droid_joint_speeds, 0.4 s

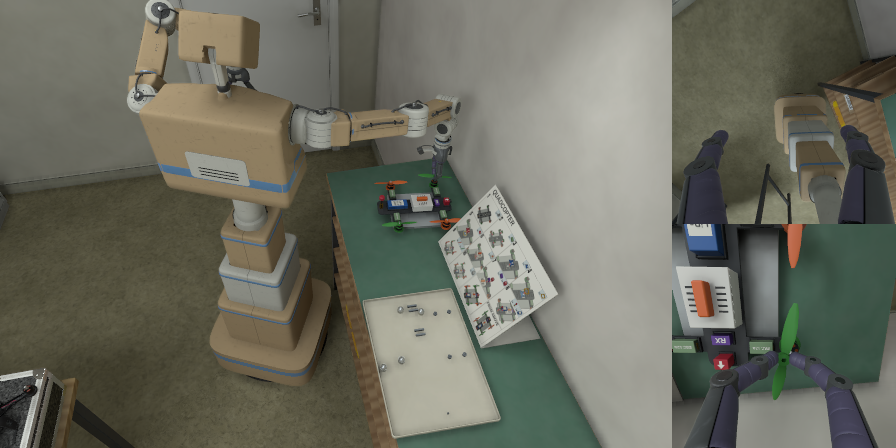R joints 79 64 -96 43 -76 9 54, 339 -636 99, 0 1 -100, 96 28 0, 10, tips 0 -14 146, 0 13 146. L joints 125 13 -117 101 -65 29 -93, 384 144 280, 0 0 -100, 0 -100 0, 126, tips 0 75 146, 0 -74 147. Torso joints 621. Base. Camera -1005 -602 1293, 64 17 -75, 25 -97 -1

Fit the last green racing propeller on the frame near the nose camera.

[0.00, -0.22, -0.23, -0.36, 0.09, 0.22, -0.14, 1.00, 0.000, -0.003, 0.003, 0.000, 0.005, 0.003, 0.00, 0.00, 0.00, 0.00, 0.00, 0.00, 0.00, 0.00, 0.000, 0.000, 0.000, 0.000, 0.000, 0.000, -0.001, 0.000, 0.000, 0.000]
